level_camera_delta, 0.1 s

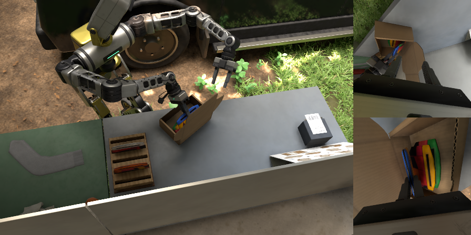R 116 1272 757, 49 70 -52, -48 72 50, 9. L 272 1177 881, -25 63 -74, 79 -30 -53, 55. Base. Camera 2146, 4 87 50, 100 -5 0

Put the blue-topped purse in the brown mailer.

R501509498499500499491 L500500500 B500500500
